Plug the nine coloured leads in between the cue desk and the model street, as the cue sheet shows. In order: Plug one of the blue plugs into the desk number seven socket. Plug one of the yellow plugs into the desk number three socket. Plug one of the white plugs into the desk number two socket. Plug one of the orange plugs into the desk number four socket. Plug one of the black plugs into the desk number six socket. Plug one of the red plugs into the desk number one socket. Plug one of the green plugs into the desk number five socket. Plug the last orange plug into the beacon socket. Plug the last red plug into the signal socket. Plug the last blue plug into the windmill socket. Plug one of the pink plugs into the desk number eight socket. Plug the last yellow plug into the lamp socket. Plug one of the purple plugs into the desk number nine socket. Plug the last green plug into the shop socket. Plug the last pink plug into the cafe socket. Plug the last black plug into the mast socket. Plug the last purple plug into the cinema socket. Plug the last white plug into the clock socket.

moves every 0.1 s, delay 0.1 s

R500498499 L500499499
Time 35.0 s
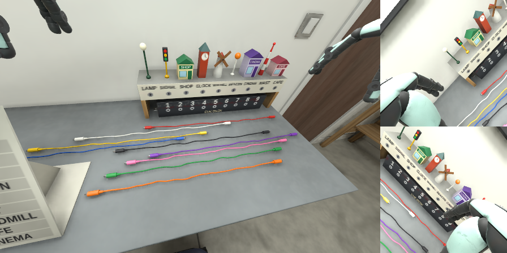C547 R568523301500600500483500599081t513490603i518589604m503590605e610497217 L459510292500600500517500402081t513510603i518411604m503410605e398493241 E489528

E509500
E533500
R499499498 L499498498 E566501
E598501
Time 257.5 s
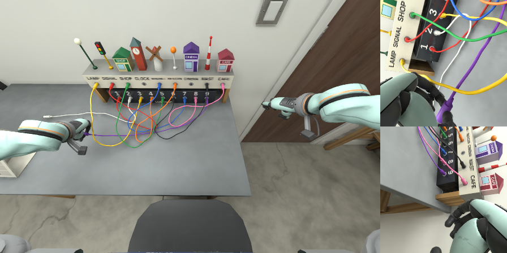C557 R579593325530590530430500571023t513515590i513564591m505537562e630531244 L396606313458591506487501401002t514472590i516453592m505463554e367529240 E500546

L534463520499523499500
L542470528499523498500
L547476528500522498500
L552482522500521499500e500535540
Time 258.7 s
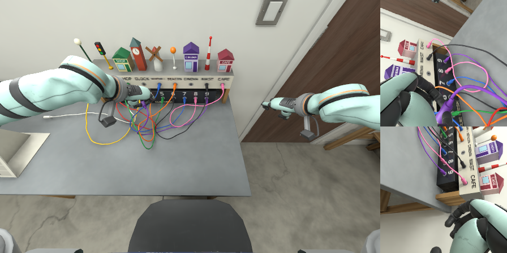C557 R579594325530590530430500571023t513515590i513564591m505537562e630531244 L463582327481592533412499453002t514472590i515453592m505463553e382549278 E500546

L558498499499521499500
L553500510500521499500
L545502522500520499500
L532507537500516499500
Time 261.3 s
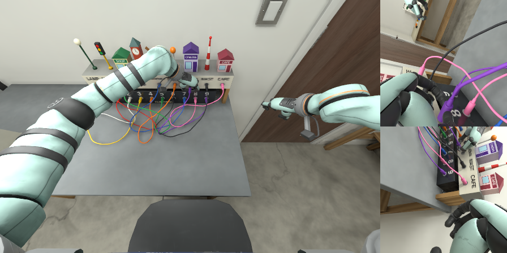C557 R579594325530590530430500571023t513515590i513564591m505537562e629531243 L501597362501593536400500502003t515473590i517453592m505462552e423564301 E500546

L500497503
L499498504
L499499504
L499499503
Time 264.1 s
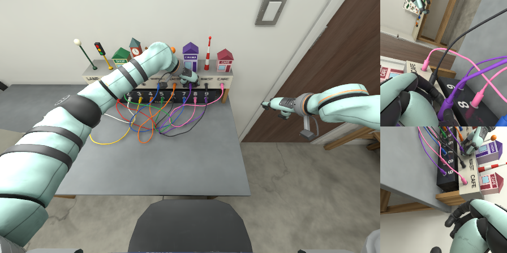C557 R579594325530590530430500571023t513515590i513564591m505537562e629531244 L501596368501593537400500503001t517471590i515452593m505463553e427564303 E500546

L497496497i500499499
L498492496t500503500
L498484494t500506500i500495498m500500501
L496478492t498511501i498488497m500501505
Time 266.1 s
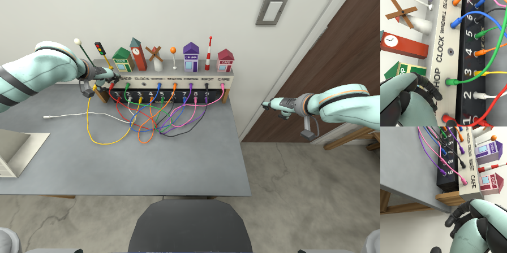C557 R579594325530590530430500571023t513515590i513564591m505537562e630531244 L415587357467592522444500417022t514485590i513436591m505463562e374549268 E500546

L442505493500480501500
L442506493500479501500
L443507493500479501500
L443508493500479501500
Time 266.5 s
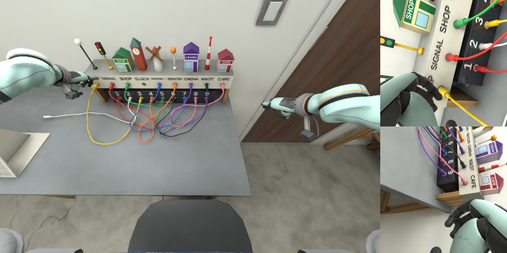C557 R579594325530590530430500571023t513515590i513564591m505537562e630531244 L392589355462592512469500405022t514485590i513436591m505463562e370545259 E500546

L443510493500479501500
L443512494500478501500
L444514494500478502500
L445517493500478502500
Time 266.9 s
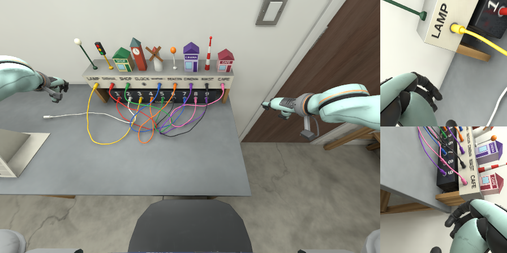C557 R579594325530590530430500571023t513515590i513564591m505537562e630531244 L362595352460591497506500400022t514485590i513436591m505463562e369546257 E500546

L446520494500477501500
L447523494500477501500
L451528494500482502500
L458531495500488502500
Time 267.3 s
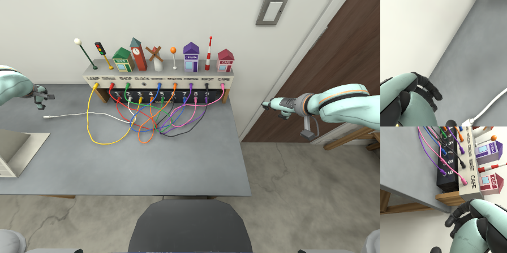C557 R579594325530590530430500571023t513515590i513564591m505537562e630531244 L338604349462591483540499408022t514485590i513436591m505463562e371552262 E500546

L470526496501494501500
L484518498
L494509499
hold
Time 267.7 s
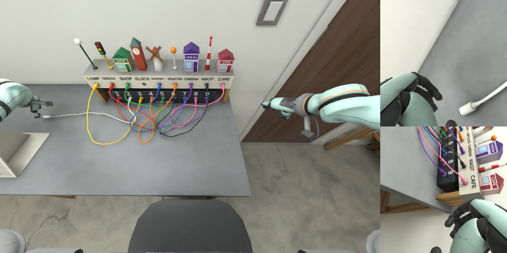C557 R579594325530590530430500571023t513515590i513564591m505537562e630531244 L323616347464591479550500413022t514485590i513436591m505463562e376560268 E500546

L502499499500500501500
hold
L501498499
hold
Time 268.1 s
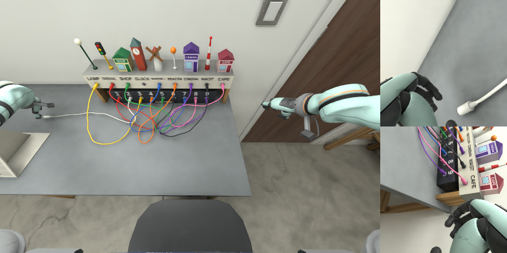C557 R579594325530590530430500571023t513515590i513564591m505537562e630531244 L323617347463591479550500413022t514485590i513436591m505463562e376561268 E500546

hold
L502498499
hold
L502497499
hold
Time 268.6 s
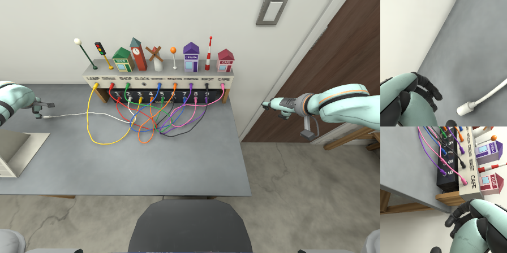C557 R579594325530590530430500571023t513515590i513564591m505537562e630531244 L323616347463591479550500413022t514485590i513436591m505463562e376561268 E500546

L501498499
hold
L501501499500499500500t500496500i500504500
L501506498500498500500
L502509498500497500500t500496500i500504501
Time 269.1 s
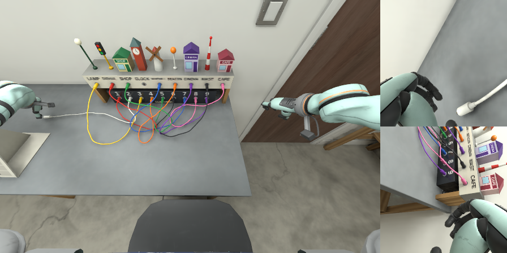C557 R579594325530590530430500571023t513515590i513564591m505537562e630531244 L324617347463591479550500414022t514484590i514437591m505463562e376561268 E500546

L502511498500496500500t500497500i500504501
L502512498500497500500i501505500
L501511499t501498500i501505500
L501510499t501498500i501505500
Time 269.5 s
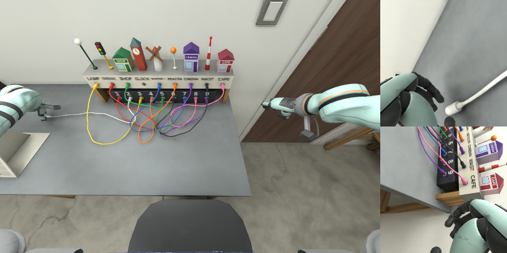C557 R579594325530590530430500571023t513515590i513564591m505537562e630531244 L324622347464591477555500416014t514480590i514442592m505463562e378564270 E500546

L501507499t501497500i501505500
L501504499t500497500i500505500
Lt500497500i500505500
Lt500497500i500505500
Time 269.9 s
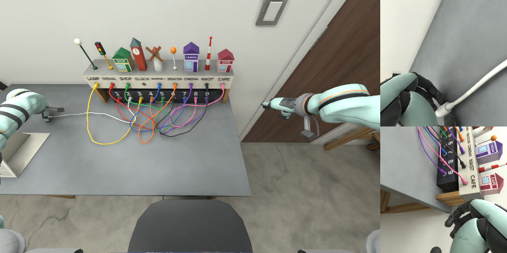C557 R579594325530590530430500571023t513515590i513564591m505537562e630531244 L324626347464591477555500416010t515477590i515447591m505463562e379566272 E500546

Lt500497500i500505500
Lt500500499i500501500
L500501498t501494497i501506497m500500498
Lt502488494i503511493m500500497
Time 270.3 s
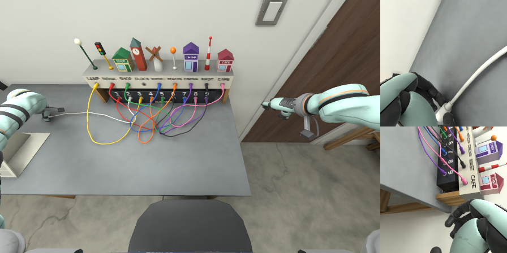C557 R579594325530590530430500571023t513515590i513564591m505537562e629531244 L324626347464591477555500416005t514475590i515451591m505463562e379566272 E500546

Lt502486493i503513492
Lm500500497
Lt501487495i503514493
Lm500500497
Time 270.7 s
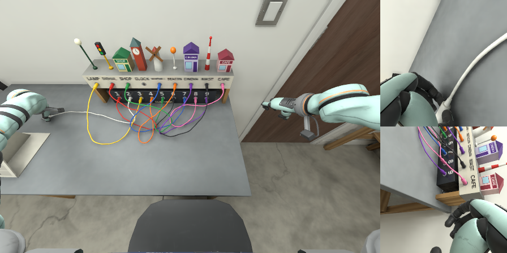C557 R579594325530590530430500571023t513515590i513564591m505537562e630531244 L324626347464591477555500416002t515472588i515452590m505463559e379566272 E500546

L501496498
L501487498
L504472499500502500500t501489495i503513492m500500498
L510457499500506500500t500493497i502509494m500500498e485475487
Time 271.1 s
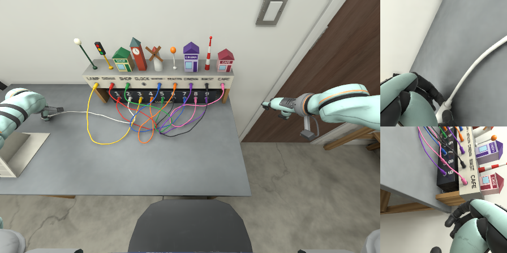C557 R579594325530590530430500571023t513515590i513564591m505537562e630531244 L324624347464591477555500416001t515472589i515452591m505463556e378565270 E500546

L516449499500512499500m500500498
L522450500500520499500t500491496i502511493m500500498
L528454500500525499500t501489495i502512492m500499498
L534457500500526498500t501488494i502513491
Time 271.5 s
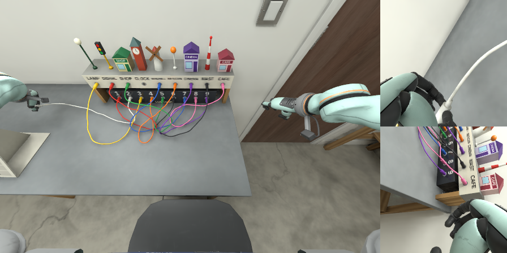C557 R579593325530590530430500571023t513515590i513564591m505537562e630531244 L331604348461591484538500408002t515472589i516452591m505463554e371552261 E500546

L540462501500527498500t502487494
L546467502500527498500t503485493i501515490
L552473501500527498500
L556479501500527498500
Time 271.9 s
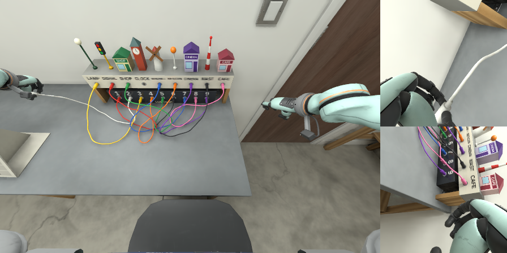C557 R579593325530590530430500571023t513515590i513564591m505537562e630531244 L345590349458591498504500400002t514472589i516453591m505462553e368542252 E500546

L557483501500526498500
L558487502500526498500
L559490502499526498500
L559493502499526498500
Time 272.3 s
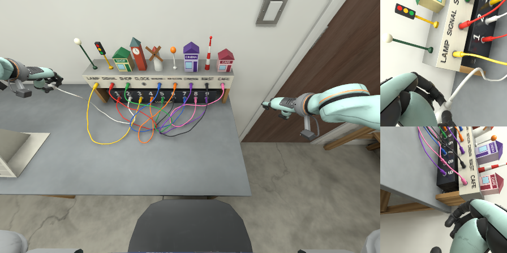C557 R579593325530590530430500571023t513515590i513564591m505537562e630531244 L372581350463592516460500408002t514472589i516453591m505462553e367538250 E500546

L559496502499525498500
L559498502500525499500e505511518
L559499502500526499500
L559501503499526498500
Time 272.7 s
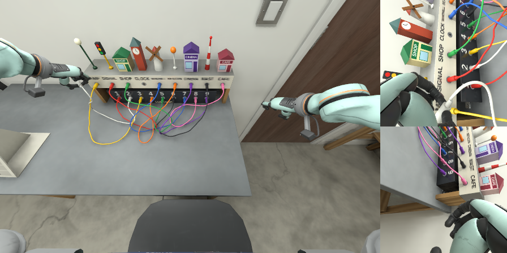C557 R579593325530590530430500571023t513515590i513564591m505537562e630531244 L395580351471592526432499427002t514472589i516453591m505462553e369542256 E500546

L558503504499527499500
L556504505499527499500t503487495i503514491
L552506506499527499500t502489496i502513492
L547509507500527499500t503487495i503514491
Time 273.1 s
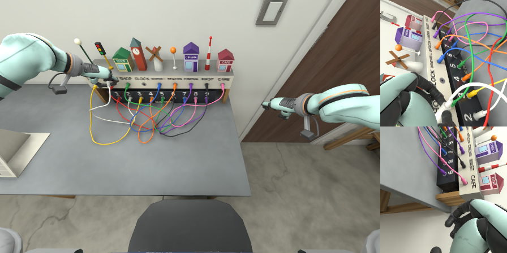C557 R579594325530590530430500571023t513515590i513564591m505537562e630531244 L424582353486593534407499464002t514472589i516453591m505462553e375550268 E500546

L542514508500524499500t503485493i504515489
L535520510500517500500
L526523511500510500500
L514522508500505500500
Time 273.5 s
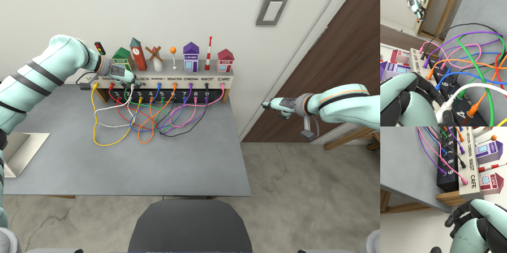C557 R579594325530590530430500571023t513515590i513564591m505537562e630531244 L444589357499593536400500498002t515472590i515453591m505462553e386559281 E500546

L505516506
L501507504t501487494i503514490
L499501503t501491497i502511494
L499499503t501494498i502508495
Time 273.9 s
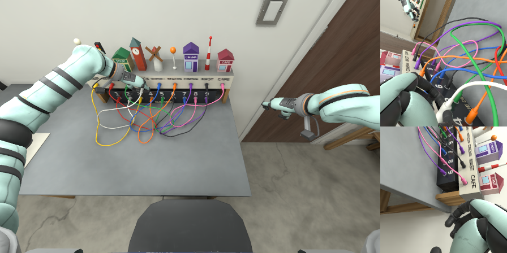C557 R579594325530590530430500571023t513515590i513564591m505537562e630531243 L448597361501594535400500503002t515472590i515453591m505462553e390564285 E500546

hold
L500498500
hold
hold
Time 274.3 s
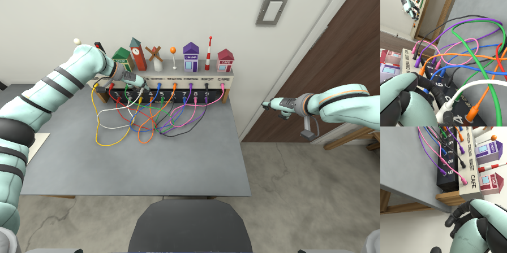C557 R579594325530590530430500571023t513515590i513564591m505537562e629531243 L448597362501593536400500503003t515473591i517453592m505462553e391564285 E500546

hold
hold
L499499499
hold
L499499498
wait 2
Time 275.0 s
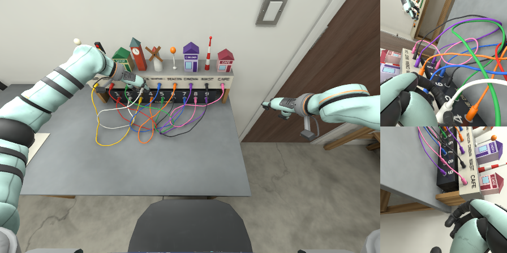C557 R579594325530590530430500571023t513515590i513564591m505537562e629531244 L447597362501593536400500503003t515473591i517453592m505462553e391564285 E500546

L500497502499494499500
L500495505499489499500
L500496504499492499500t502492497i500509495
L500497503
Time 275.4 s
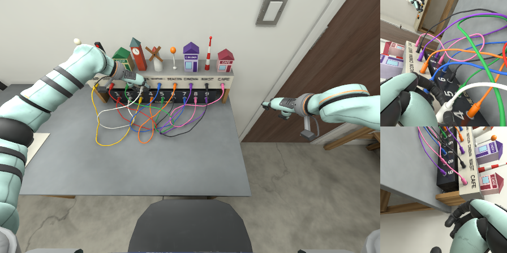C557 R579594325530590530430500571023t513515590i513564591m505537562e630531244 L447596363498594535400500494003t515473591i517453592m505462553e391563285 E500546

L500498504
L500499505i502508495
L499499504
L499498502t500491496i502509494
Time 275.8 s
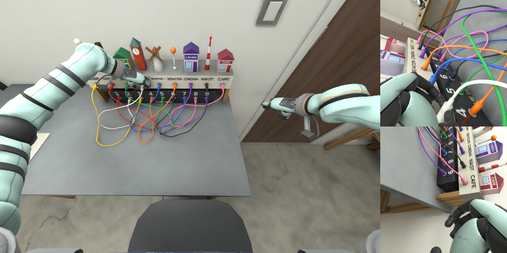C557 R579594325530590530430500571023t513515590i513564591m505537562e629531244 L447596365498594534400501492003t517473591i516453591m505462553e392563287 E500546

L499499502t499489495i501511493
L499500503t499487494i500512492
L500500503t500485493i500513491
L500499503t501484492i501514491
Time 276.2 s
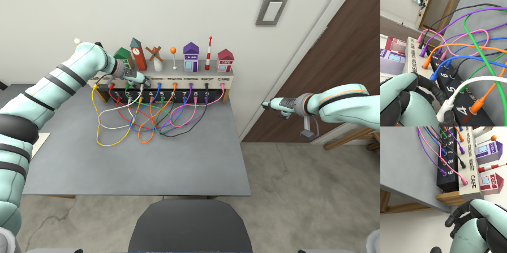C557 R579594325530590530430500571023t513515590i513564591m505537562e630531244 L447596366498594534400501492003t517473591i517454590m505462553e393563287 E500546

L499499503t500482491i502516490
L498499505t500483491
L497499506i503516489
L497499507
